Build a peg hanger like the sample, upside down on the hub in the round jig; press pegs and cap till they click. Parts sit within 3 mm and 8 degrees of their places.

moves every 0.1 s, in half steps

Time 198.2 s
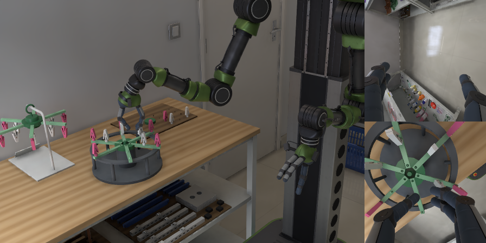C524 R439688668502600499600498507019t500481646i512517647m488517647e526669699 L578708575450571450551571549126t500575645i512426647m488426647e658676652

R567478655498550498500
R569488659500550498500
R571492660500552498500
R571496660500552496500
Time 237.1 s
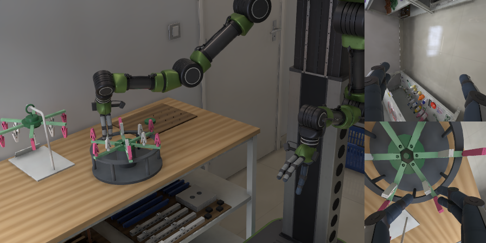C524 R411691661498600491530492405053t500464646i512534647m488535647e496641684 L578708575450571450551571549126t500575645i512426647m488426647e658676652

R535448616502484500500
R543468641504480500500
R545482653504480500500t500498500
R547490659504480500500
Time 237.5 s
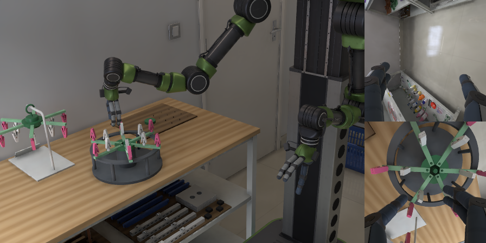C524 R417686682498600492540494408067t500457645i512541647m488541647e503652694 L578707575450571450551571549126t500575645i512426647m488426647e658676652

R547492659504480500500
R547498659504478500500
R547510655504478500500
R547524653504478498500
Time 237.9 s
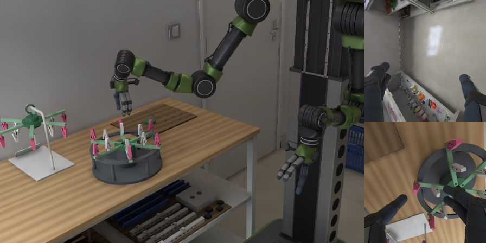C524 R424686707498600494550495414067t500457645i512541647m488542647e511662706 L578707575450571450551571549126t500575645i512426647m488426647e658676652

R547538653506480499500
R546546651506480501500
R546552649504480500500
R544554649504480500500
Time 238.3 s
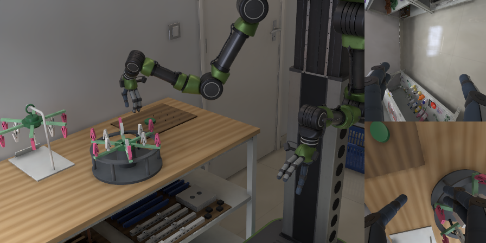C524 R430693731500600496560497420067t500457645i512541647m488542647e520668715 L578707575450571450551571549126t500575645i512426647m488426647e658676652

R544554647504480500500
R544556647504480500500
R544558647504480500500
R544558647504482500500
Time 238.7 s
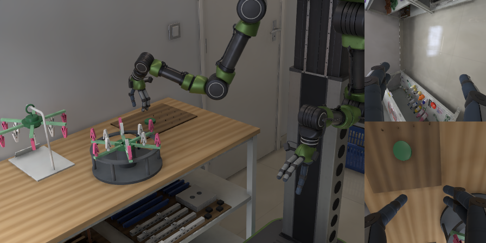C524 R437703754500600497568498427067t500457645i512541647m488542647e528671723 L578707575450571450551571549126t500575645i512426647m488426647e658676652

R544560643504482500500
R541560635504482502500
R535562614504484502500
R528556589504488502500
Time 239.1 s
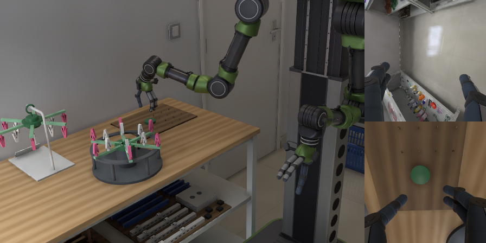C524 R442713774500600499575499434067t500457645i512541647m488542647e533672729 L578707575450571450551571549126t500575645i512426647m488426647e658676652

R519540554
R511520527
hold
R504500502
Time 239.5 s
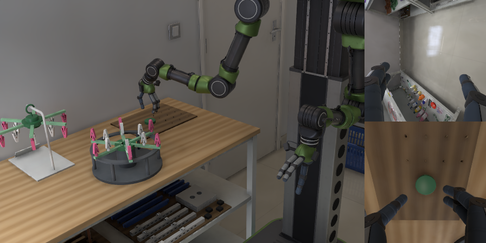C524 R444717779500600500576500435067t500457645i512541647m488542647e534672730 L578707575450571450551571549126t500575645i512426647m488426647e658676652

hold
hold
R502522500
R502546498
R502568498
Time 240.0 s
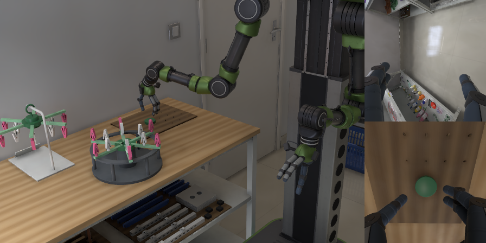C524 R444721779500600500576500435067t500457645i512541647m488542647e534672730 L578707575450571450551571549126t500575645i512426647m488426647e658676652

R502574498
R502564500
R504550500
R504530500
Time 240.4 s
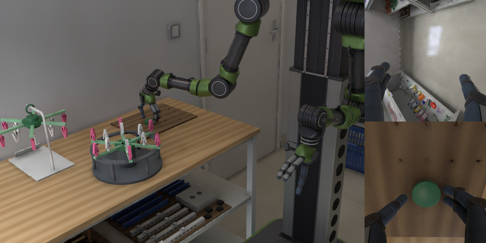C524 R444731779500600500576500435067t500457645i512541647m488542647e535673730 L578707575450571450551571549126t500575645i512426647m488426647e658676652

hold
hold
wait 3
Rt500504500i500496500m500496500
Rt500505500i500495500m500495500
